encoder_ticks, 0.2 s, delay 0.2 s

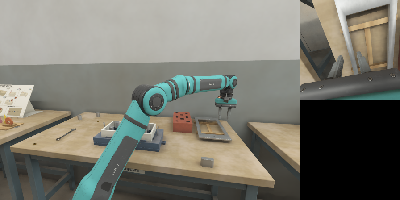R joints 43 30 61 0 90 -46, 711 -603 97, 0 0 -100, -6 100 0, 38. Camera -264 -402 408, 94 27 -21, 28 -96 -1
2536,2386,2737,2050,3067,1521,38

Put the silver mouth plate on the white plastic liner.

2523,2405,2787,2051,2996,1533,38
